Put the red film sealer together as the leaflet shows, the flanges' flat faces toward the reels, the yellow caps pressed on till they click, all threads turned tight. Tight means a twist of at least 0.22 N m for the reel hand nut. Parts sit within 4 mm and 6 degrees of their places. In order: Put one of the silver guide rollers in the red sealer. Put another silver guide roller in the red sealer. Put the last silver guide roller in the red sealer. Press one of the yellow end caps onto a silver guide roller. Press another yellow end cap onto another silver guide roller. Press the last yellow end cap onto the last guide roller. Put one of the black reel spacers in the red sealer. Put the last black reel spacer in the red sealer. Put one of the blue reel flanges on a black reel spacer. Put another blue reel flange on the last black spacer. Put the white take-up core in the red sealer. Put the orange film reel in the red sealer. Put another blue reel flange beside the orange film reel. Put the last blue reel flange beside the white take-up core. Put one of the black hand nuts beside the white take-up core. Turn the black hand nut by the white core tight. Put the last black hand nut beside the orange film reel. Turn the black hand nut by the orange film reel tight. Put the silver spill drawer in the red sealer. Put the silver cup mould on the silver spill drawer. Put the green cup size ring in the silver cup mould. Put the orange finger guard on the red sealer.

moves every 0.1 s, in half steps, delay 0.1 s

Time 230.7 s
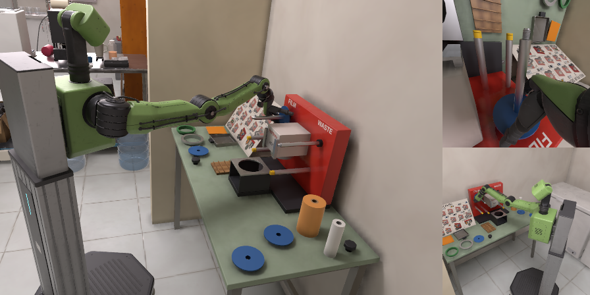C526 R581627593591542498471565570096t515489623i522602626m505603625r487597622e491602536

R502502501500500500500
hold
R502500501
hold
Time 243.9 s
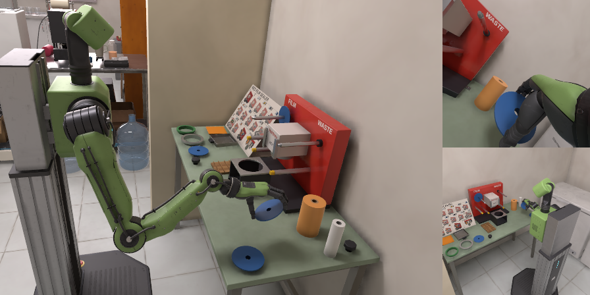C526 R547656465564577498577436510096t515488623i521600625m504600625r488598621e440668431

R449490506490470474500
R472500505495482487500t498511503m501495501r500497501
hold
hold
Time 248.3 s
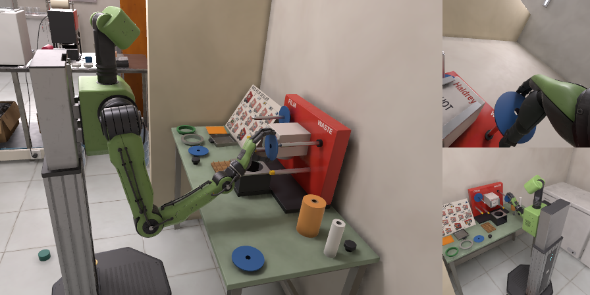C526 R554627518594494533487403519096t515488623i521601625m504600625r487598621e452679466

hold
hold
hold
hold
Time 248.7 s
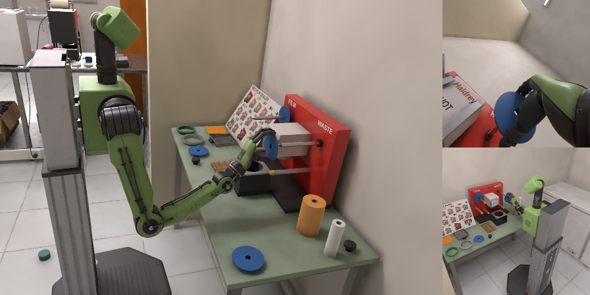C526 R554627518594494533487403519096t515488623i521601625m504600625r487598621e452679466

hold
R502500501500500500500
hold
R499500502
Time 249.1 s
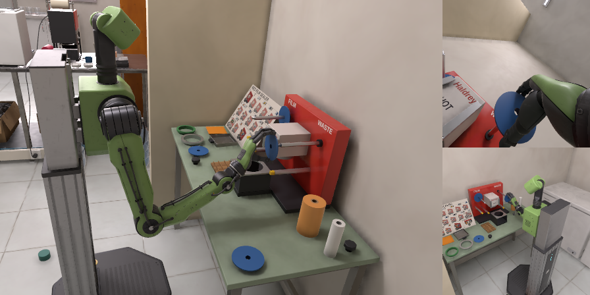C526 R555627518594494533487403519096t515488623i521601625m504600625r487598621e452678466

hold
hold
R503498503500502500500
R506496507499504502500
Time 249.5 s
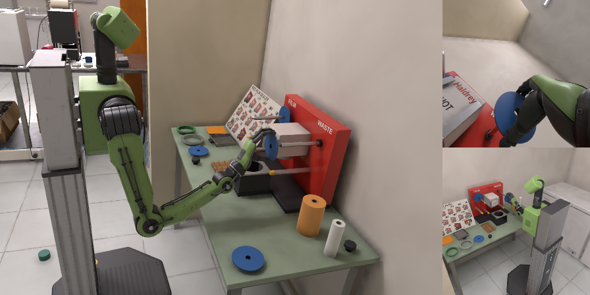C526 R555627518594494532487403519096t515488623i521601625m504600625r487598621e452679467

R510498507
R513498506
R515498505503500499500
R517500506
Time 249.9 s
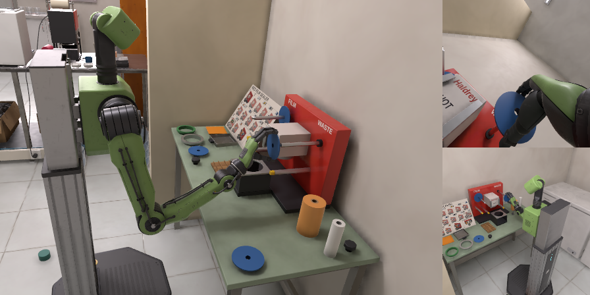C526 R557626519595494531488402519096t515488623i521601625m504600625r487598621e454678469

R517500506502500501500
R514498504502500501500
R508500506502500501500
R504500506502500501500
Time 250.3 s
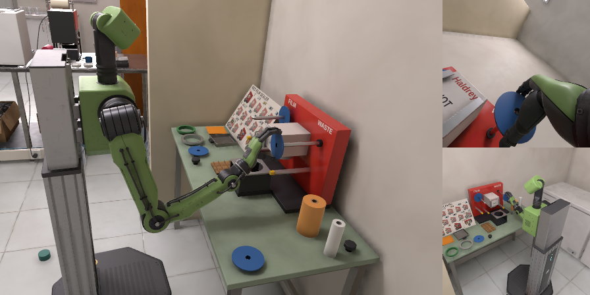C526 R560626520595494530488402517096t515488623i521601625m504600625r487598621e456678471

R503498503
R503496499
R503496497
R502498496498500499500
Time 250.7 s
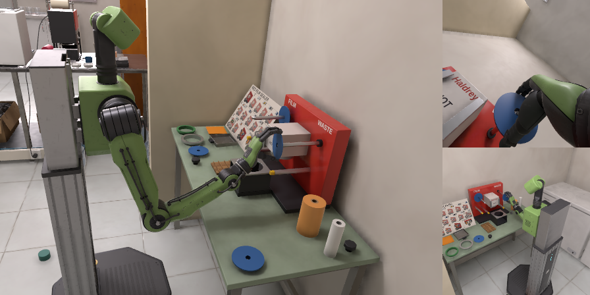C526 R561626520595494531489402517096t515487623i521600625m504600626r487598621e457678472

R502500496t500511503m499495500r500496501
R502502496
R501504498
R499504502m500496500r501498500
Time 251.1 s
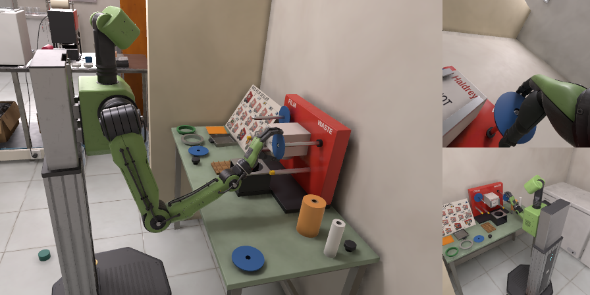C526 R561626520595494531488402518096t516487623i521600625m503600625r487597622e457677471

R500504504502500501500
R502502505
R511500505502500501500
R521498507504498502500
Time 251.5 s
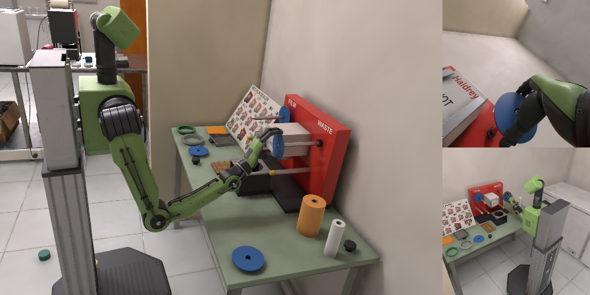C526 R562626520595494531489402516096t515488623i521601625m503600625r487598621e458677472

R528498506511490505500
R527498503520482509500
R527498503525476509500
R525498503527476508500
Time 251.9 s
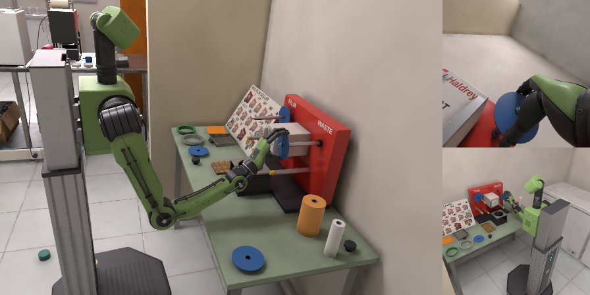C526 R568626522591494541493400502096t516488623i521601625m503600625r488598621e463675473

R525498503525476507500t498511503m501496501
R525498503526476505500
R525500503527476503500
R527502503527476503500
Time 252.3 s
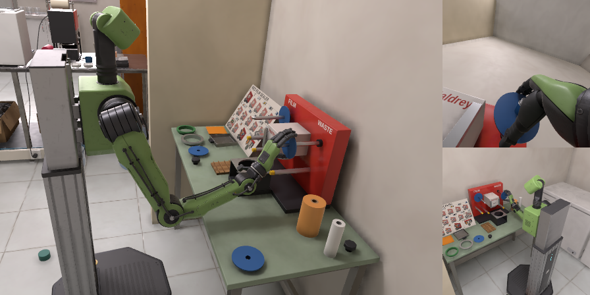C526 R573626523582488555498402481096t515487623i521601625m504599626r488598621e470673474

R536502508525480503500
R546502510521484503500
R555502514514490502500
R561500516510498502500
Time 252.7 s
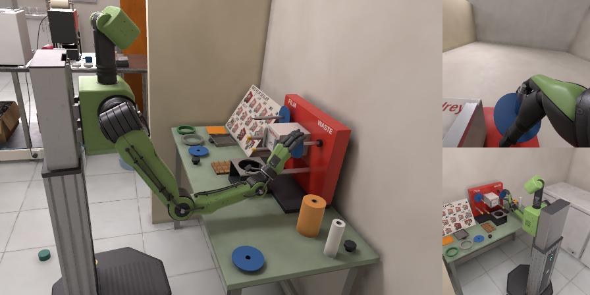C526 R582626525575479563503406466096t515488623i521601625m504599626r488597622e479667479

R561500516505500502500t498510503i499494502m501497500
R556500517505500502500
R547500512504500502500
R539500511504502502500
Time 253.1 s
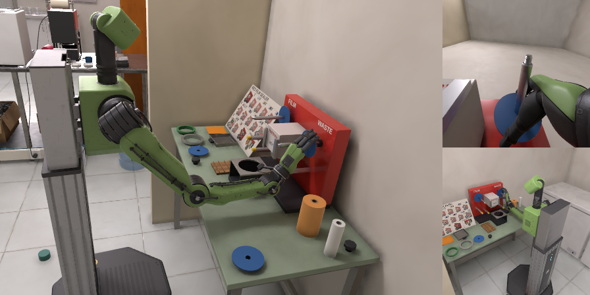C526 R594626528575477562504408461096t515488623i521601626m504599626r488597622e490657486

R531500510
R524500506502500501500
R512500503
Rt500510503r499498500
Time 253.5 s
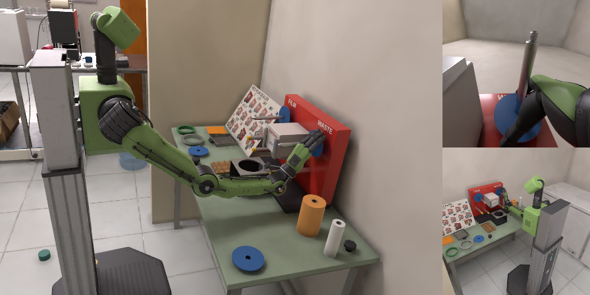C526 R599626530575476561504408460096t515488623i521601626m504599626r488596622e496651489

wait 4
R501500498
R502500496
hold
hold
Rt499508502i499495501r501499500
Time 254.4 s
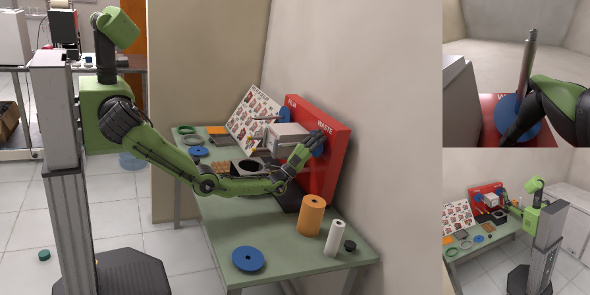C526 R599626530575476561504408460096t516488623i522601626m504599626r487595622e496651489

Rt500503501i500498500m500499500r500499500
Rt500499500i500501500m500501500r500501500
Rt500498499i500502499m500503500r500503500
Rt499497499i500503499m500504500r500504500
Rt499495498i500504499m500505500r500505500
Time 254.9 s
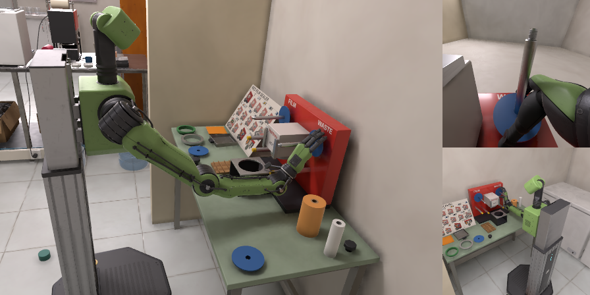C526 R599626529575476561504408460096t517486622i522602625m504600626r487596622e496651489

Rt499493496i499508496m500510497r500515497
Rt499497498
Rm500506497
Ri500502499
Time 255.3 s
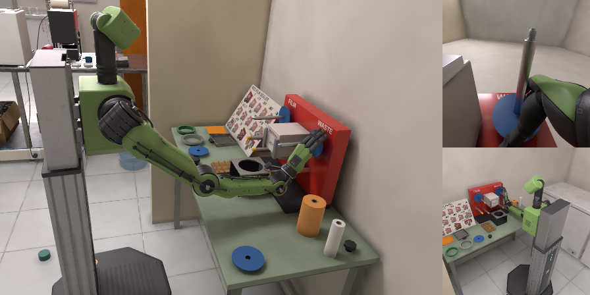C526 R599626529575476561504408460096t515480619i521610621m504611623r487611619e496651489

Rt500502500
Rt500501500
hold
R491502496
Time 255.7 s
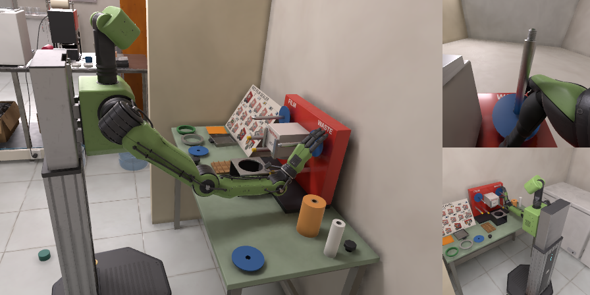C526 R599626529575476561504408460096t515482620i521611621m504612622r487612619e496651489

R483506488
R477512468498496504500
R476514447497494507500t500504502i500497502m500496502r501495502
R496512421496492523500t500512505i500489505m500488503r501487503
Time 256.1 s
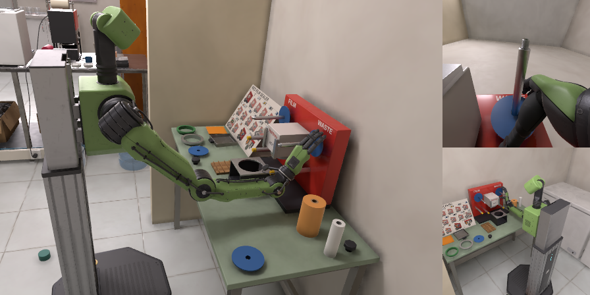C526 R595628525575479563507408461096t515482620i521611621m504612622r487612619e490658482

R523510401499490541500i500488504m500488502
R540506391505492553500t500509502i500489502m500490501r500490501
R545504391509500557500t500507500i500490500m500487500r500488500
R545504391511508558500t500504500i500488500m500487501r500488500
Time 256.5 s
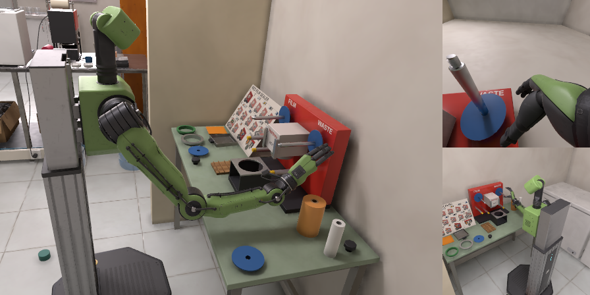C526 R600630503574501568537416461088t515495625i521597625m504598625r488597622e487660461

R539506390514516557500t500507500i500488500m500487500r500488500
R529508388517522556500t500513500i500495500m500495500r500495500
R515514388516528551500i500495500m500496500r500496500
R498522394515532550500t500501500
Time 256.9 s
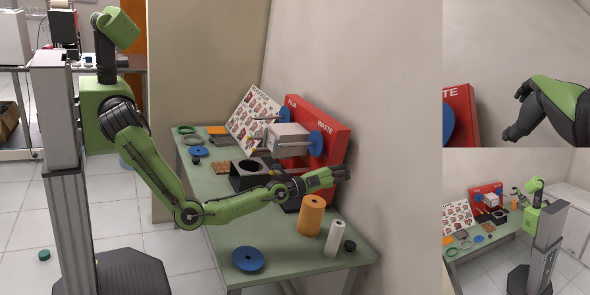C526 R606633479576526560562443446063t515506624i521585625m504584625r488585622e486655446

R484528400512536547500t500504500i500493500m500496500
R474540412509540548500t500502500i500499500m500499500
R468548424507540547500t500507500i500498500m500499500
R475552443508538545500t500501500i500502500m500501500
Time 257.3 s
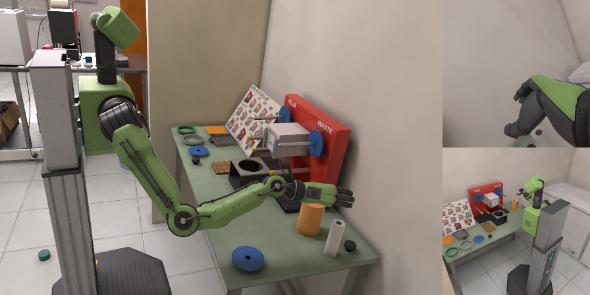C526 R602642458577548542559471425055t515510624i521580625m504581625r488583622e483652436

R488550457509536544500i500502500
R506538483510526537500t500499500
R514524502509516528500
R514510508507510519500
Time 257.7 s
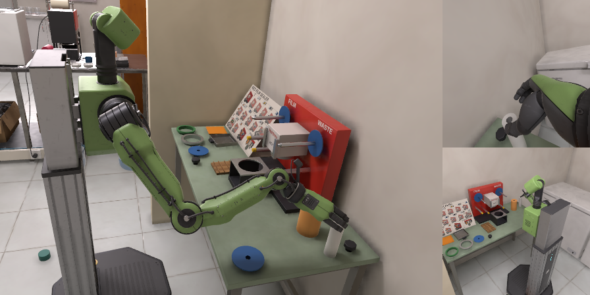C526 R600652450568567529546492411055t515511624i521582625m504582625r488583622e489650443

R506504505504504511500
R501502503502502505500
hold
hold
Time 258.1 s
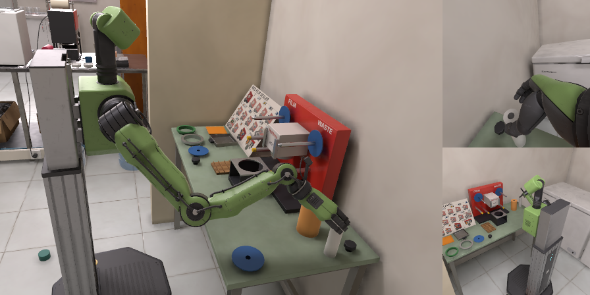C526 R601653451564571529543499410056t515511624i521582625m504582625r488583622e492649446

hold
hold
hold
hold
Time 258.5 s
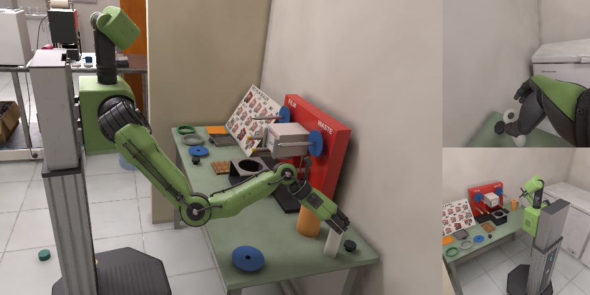C526 R601653451564571529543498410056t515511624i521582625m504582625r488583622e492649446

R511518505502498501500
R522538510502496501500
R520544509502494501500
R513540506
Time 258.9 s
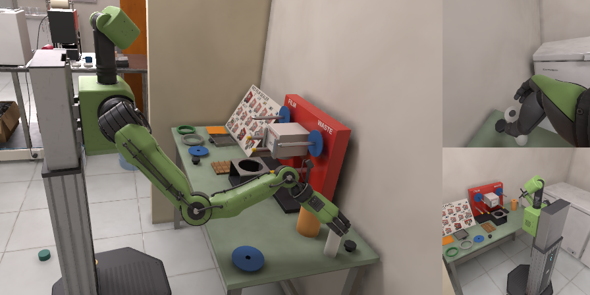C526 R604658453563571531545500411056t515511624i521582625m504582625r488583622e493650448

R505534502500498500500
R500528500500498500500
R498522499
R500516500
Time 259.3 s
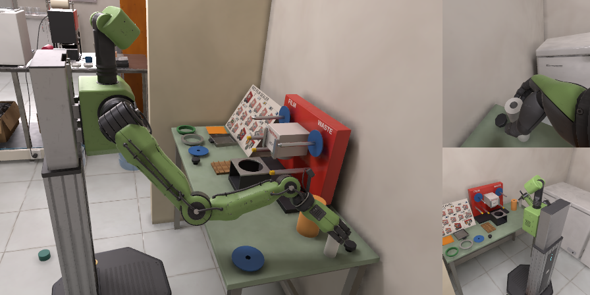C526 R605665453562571533547500412056t515511624i521582625m504582625r488583622e492651449

R500510500
R500504500500500500500
hold
hold
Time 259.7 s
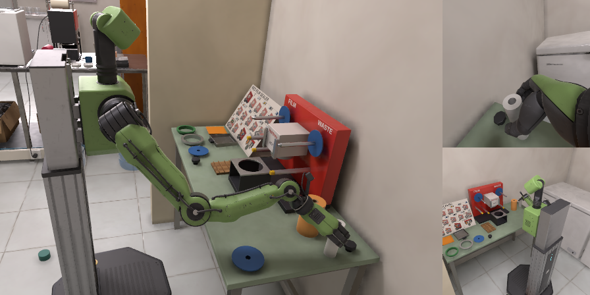C526 R605667453562571533547500412056t515511624i521582625m504582625r488583622e491651449

hold
hold
Rt500504500i500496500m500496500r500496500
Rt500505500i500495500m500495500r500495500
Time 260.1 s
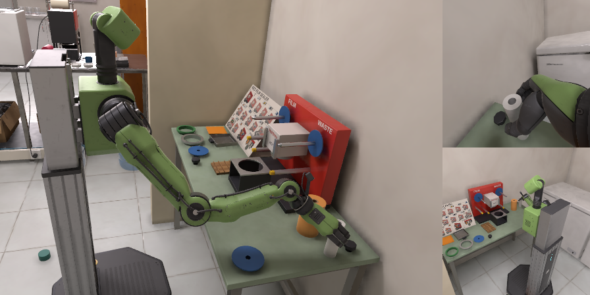C526 R605667453562571533547500412055t515512624i521582625m504582625r488583622e491651449

Rt500505500i500495500m500495500r500495500
Rt500504500i500495500m500495500r500495500
Rt500504500i500495500m500495500r500495500
Rt500504500i500495500m500495500r500495500
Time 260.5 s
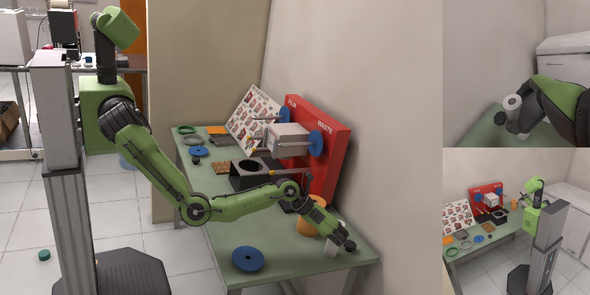C526 R605667453562571533547500412043t515517625i521575625m504575625r488576622e491651449

Rt500504500i500495500m500495500r500495500
Rt500504500i500495500m500495500r500495500
Rt499500500i500495500m499500500r500495500
Rt500505499i500498499m500499499r500495500
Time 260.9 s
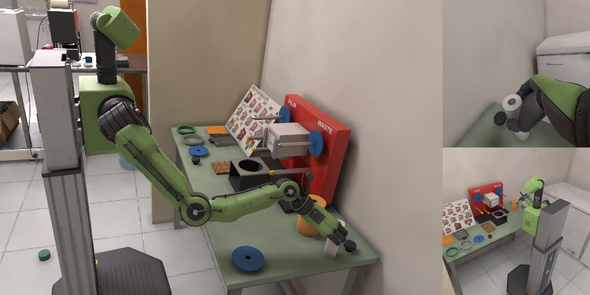C526 R605667453562571533547500412035t515520625i521570626m504570626r488569622e491651449

Rt501514497i500495498m500497498
Rt502521495i500491497m500494498
Rt501520495i500489498
Rm501493498
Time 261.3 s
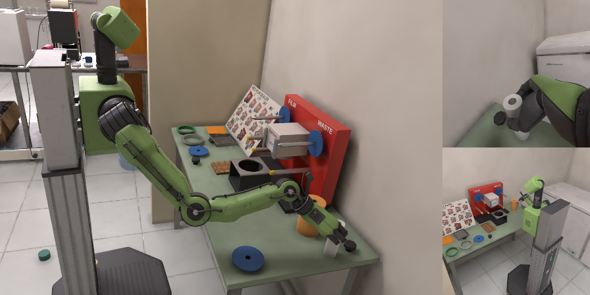C526 R605667453562571533547500412033t516522624i521570625m504571625r488565622e491651449

Rr500499500
Ri499489497
hold
hold
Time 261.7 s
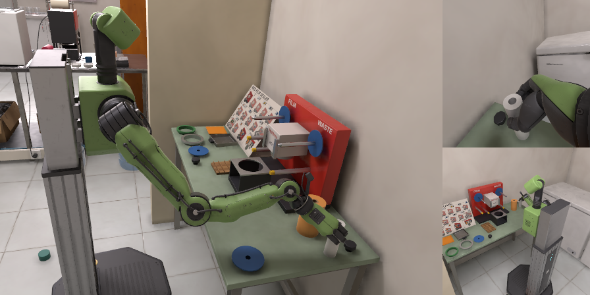C526 R605667453562571533547500412032t515523624i521569625m504571625r488565622e491651449

hold
R499488502t502519495r500497499
R499474502499500497500
R498456504
